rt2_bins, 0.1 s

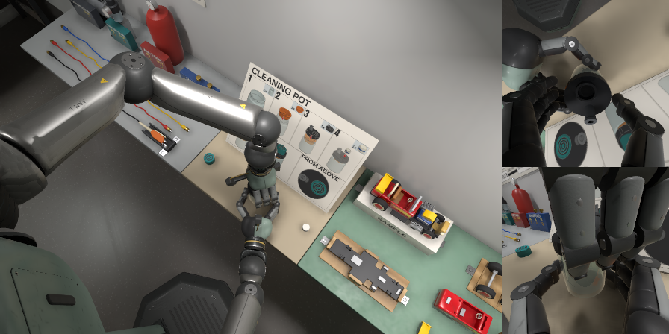R 525 194 41, 62 78 -11, 78 -62 1, 62, tips 0 -43 145, 23 36 147, 0 36 147, -23 36 147. L 530 200 92, 0 1 -100, 29 96 1, 83, tips 0 51 145, 23 -49 147, 0 -49 147, -23 -49 147. Camera 346 -81 999, 20 35 -92, 84 -54 -3

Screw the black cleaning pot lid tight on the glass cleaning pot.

0 128 128 128 128 128 128 160 128 128 128 128 128 128 128 128 128 128 128 128 128 128 128 129 128 166 88 128 128 128 128 128 128 128 128 128 128 128 128
